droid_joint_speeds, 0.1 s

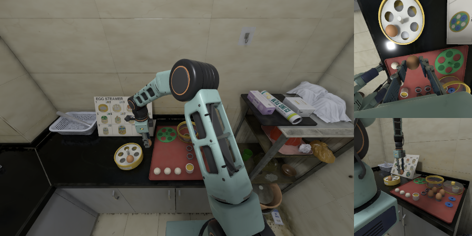R joints -15 45 26 88 -23 52 -45, 497 297 157, 0 -1 -100, 100 6 0, 40. Torso joints 384. Base. Camera 4 133 763, 75 -2 -66, -2 -100 0

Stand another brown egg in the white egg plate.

[-0.34, 0.27, 0.11, -0.44, -0.17, 0.25, -0.31, 0.73, 0.000, 0.000, 0.000, 0.00]
